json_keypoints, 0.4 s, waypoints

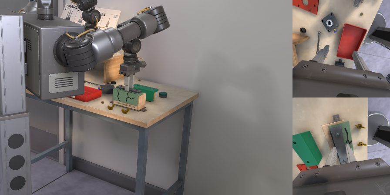R 476 21 98, 0 -1 -100, -92 -39 0, 27. L 406 281 198, 0 0 -100, -92 -39 0, 75. Base. Camera -547 -1455 649, 58 75 -32, 80 -59 7
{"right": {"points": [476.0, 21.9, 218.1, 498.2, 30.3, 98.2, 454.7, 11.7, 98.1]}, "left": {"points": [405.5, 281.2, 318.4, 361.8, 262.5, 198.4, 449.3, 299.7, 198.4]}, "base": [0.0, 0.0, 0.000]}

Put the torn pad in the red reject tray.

{"right": {"points": [478.1, 17.4, 250.3, 487.8, 20.5, 130.3, 469.4, 12.6, 130.3]}, "left": {"points": [416.3, 237.7, 310.3, 372.6, 219.0, 190.3, 460.1, 256.2, 190.3]}, "base": [-0.1, 0.0, 0.000]}
